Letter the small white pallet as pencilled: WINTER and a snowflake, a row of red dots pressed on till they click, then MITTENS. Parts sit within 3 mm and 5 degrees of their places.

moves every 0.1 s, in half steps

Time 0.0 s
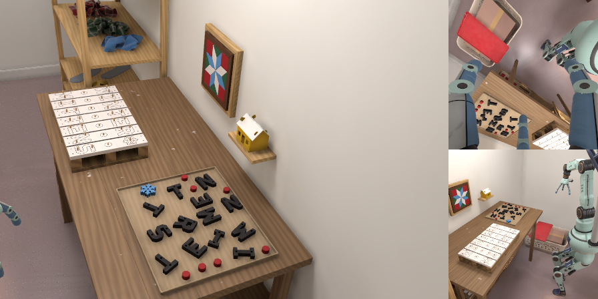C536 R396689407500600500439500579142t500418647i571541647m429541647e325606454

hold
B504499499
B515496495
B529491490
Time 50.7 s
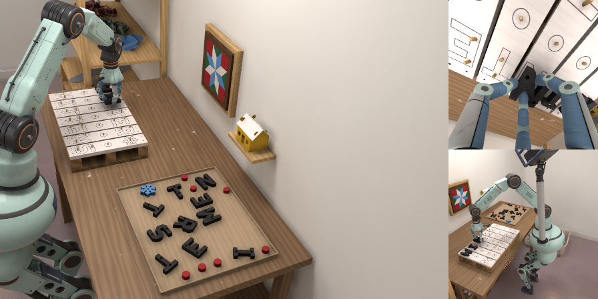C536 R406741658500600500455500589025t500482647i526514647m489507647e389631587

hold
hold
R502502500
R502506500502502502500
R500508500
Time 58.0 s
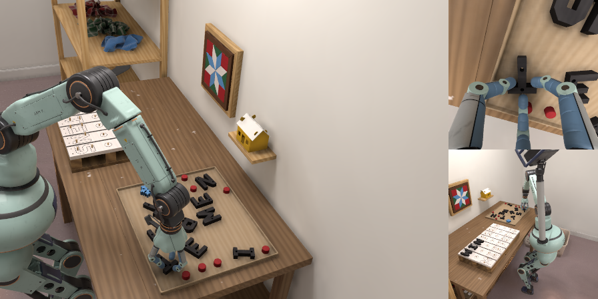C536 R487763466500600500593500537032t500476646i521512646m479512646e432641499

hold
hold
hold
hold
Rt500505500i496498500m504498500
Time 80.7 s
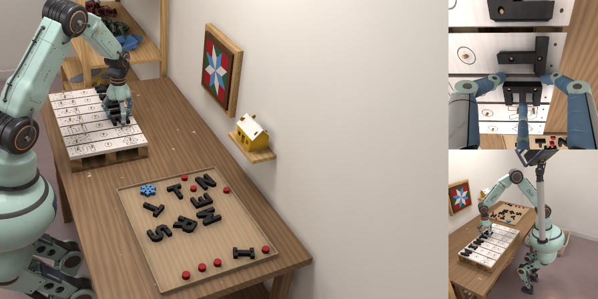C536 R418747634501600495600499494068t500459646i535522645m462522646e394625577

Ri507503501
Ri506502501
Ri505501501
R500494500i505500501
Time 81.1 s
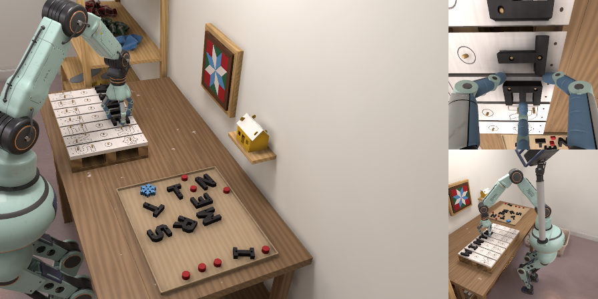C536 R418746634501600495600499494068t500459646i537524646m464520647e394625577

R500482500
R501468496500498500500i499498500
R507458487i495497500
R522456466500496500500
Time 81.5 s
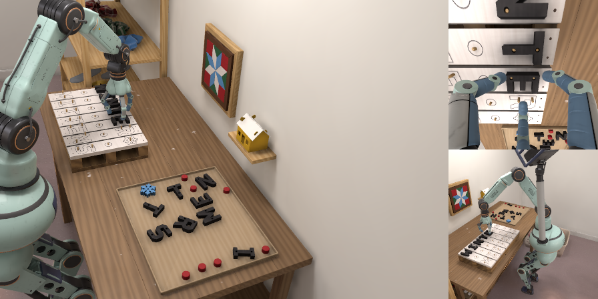C536 R419739632501600495600498495067t500459646i538522647m464520647e393622573

R539466439500492500500
R555480415500490500500i498499500
R564492401500490500500
R567498394500488500500
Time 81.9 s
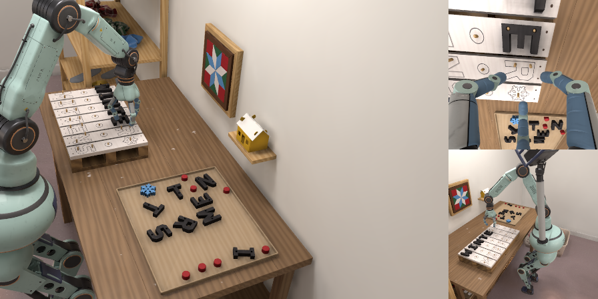C536 R432735612501600496600499503066t500459646i536520647m464520647e394616561

R569500396500486500500
R569502394500484500500
R569502396500484500500
R570506392500484500500
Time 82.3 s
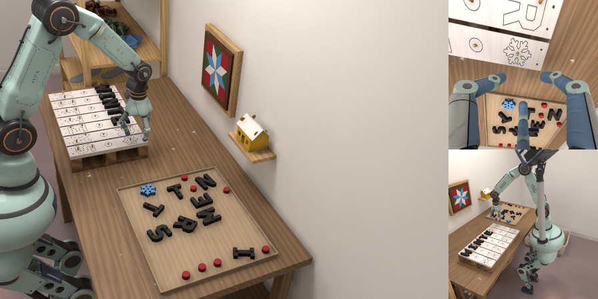C536 R447735589501600498599499515066t500459646i536520647m464520647e396613551

R569510394500484500500
R569516394500482500500
R569520396500482500500
R569522398500484500500
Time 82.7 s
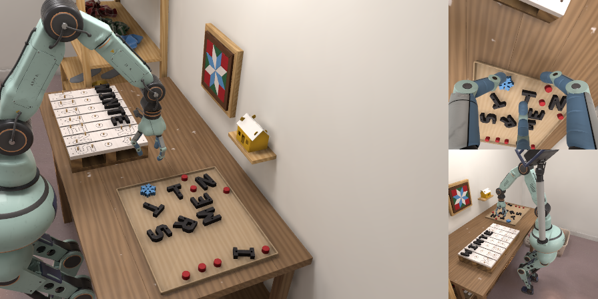C536 R462739565500600499596500527066t500459646i536520647m464520647e402614544

R569524396500484498500
R569526396498484498500
R569528396498484500500
R571528396500484500500
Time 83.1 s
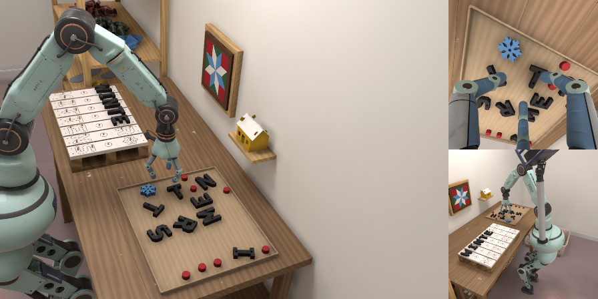C536 R477744542500600500592500539066t500459646i536520647m464520647e413619538

R571526394500484500500
R569526396500486500500
R569528396500486498500
R563532407498488498500
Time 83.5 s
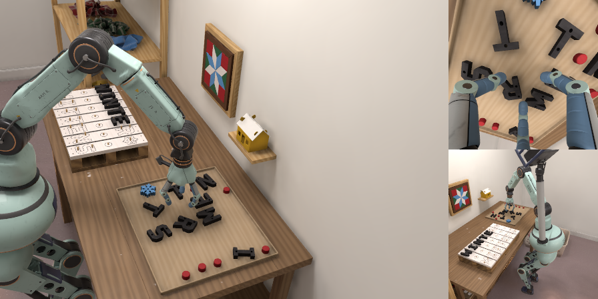C536 R492750519500600501587500549066t500459646i536520647m464520647e425628528

R551532423498492500500
R538532445498494500500
R523528468
R509518488
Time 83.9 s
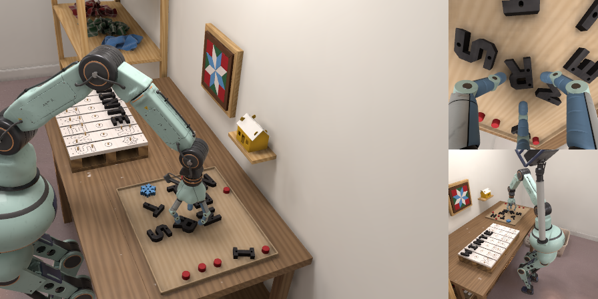C536 R499757508500600500585500552066t500459646i536520647m464520647e433637522

R501508496
R500502500
hold
hold
R498510502500498500500t500502500i496498499m503498499
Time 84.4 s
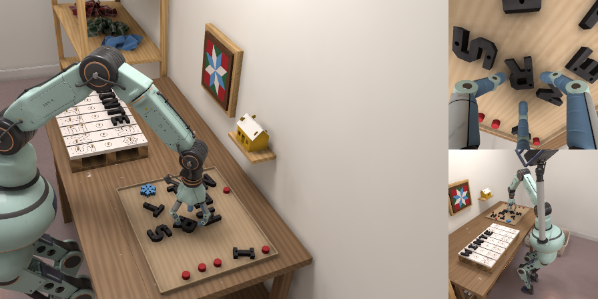C536 R499757508500600500585500552065t500460646i535520647m464520647e434637522

R498522502t500505499i492496498m508496498
R498526500t500501500i497499500m503499500
R500526500i501501501m499501501
R500520500
